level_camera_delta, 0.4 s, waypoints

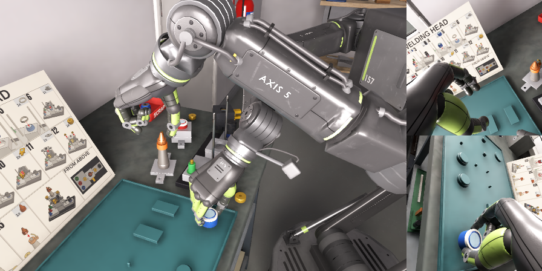R 18 476 444, -11 99 12, -78 -1 -63, 18, tips 15 23 124, 15 68 125, 7 44 69, -10 40 62, -21 40 56. L -80 262 444, 6 98 17, 93 0 -36, 44, tips 15 -17 124, 24 -76 125, 6 -76 126, -10 -41 66, -21 -39 59. Base. Camera 507, 1 53 85, 100 -1 0

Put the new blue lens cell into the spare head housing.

R500483500500500500485t501515496i501485496m500500495r500501495l500500497 L500500500500500500500t500500500m500500500r500500500l500500500 B500500500
